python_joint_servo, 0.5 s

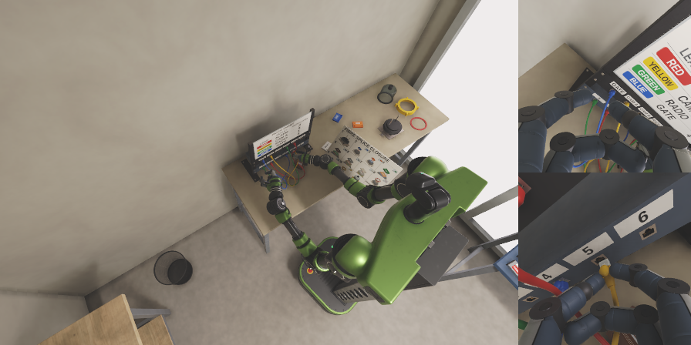R joints 7 11 70 85 -36 43, 726 -236 916, 81 -7 -58, -38 -83 -42, 0, tips 0 -8 147, 12 13 144, -12 -22 98. L joints -3 5 115 -123 52 -87, 661 94 1151, 81 -21 -55, 14 -83 53, 0, tips 0 13 146, 12 -21 146, -12 22 97. Torso joints 728. Base. Camera 146 537 2552, 35 -27 -89, -68 -73 -5
right.servo_j([0.129, 0.188, 1.225, 1.492, -0.622, 0.751])
right.gripper.move(0.000)
right.move_thumb(0.000, -0.008, 0.147)
right.move_index(0.012, 0.013, 0.144)
right.move_middle(-0.012, -0.022, 0.098)
left.servo_j([-0.051, 0.090, 1.999, -2.152, 0.911, -1.520])
left.gripper.move(0.000)
left.move_thumb(0.000, 0.013, 0.146)
left.move_index(0.012, -0.021, 0.146)
left.move_middle(-0.012, 0.022, 0.097)
torso.move(0.728)
base.move(0.000, 0.000, 0.000)

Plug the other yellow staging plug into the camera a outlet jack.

right.servo_j([0.129, 0.184, 1.229, 1.490, -0.623, 0.753])
right.move_thumb(0.000, -0.011, 0.147)
right.move_index(0.012, 0.009, 0.143)
right.move_middle(-0.012, -0.022, 0.097)
left.move_index(0.012, -0.022, 0.146)
